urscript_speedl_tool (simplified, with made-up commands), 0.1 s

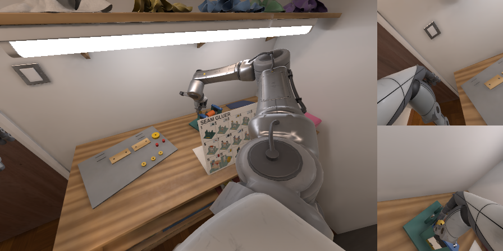R 71 507 725, -1 100 0, 47 0 88, 3, tips 17 38 133, 17 67 135, 7 48 68, -11 46 60. L -511 292 225, 0 100 0, 70 0 -72, 104, tips 9 10 133, 25 -112 135, 6 -113 135, -11 -113 131. Base. Head -44 41. Camera 653, 0 66 75, 100 0 0

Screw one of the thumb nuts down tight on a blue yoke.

right: speedl(in_tool([0.000, 0.000, 0.000, 0.00, 0.00, 0.00]), a=5)
right: rq_move(255)
right: set_thumb([-0.015, -0.166, 0.080])
right: set_index([-0.035, 0.185, 0.095])
right: set_middle([0.000, 0.000, 0.000])
right: set_ring([0.000, -0.013, -0.001])
left: speedl(in_tool([0.000, 0.000, 0.000, 0.00, 0.00, 0.00]), a=5)
left: rq_move(0)
left: set_thumb([0.000, 0.000, 0.000])
left: set_index([0.000, 0.000, 0.000])
left: set_middle([0.000, 0.000, 0.000])
left: set_ring([0.000, 0.000, 0.000])
set_base([0.000, 0.000, 0.00])
set_head([0.00, 0.00])
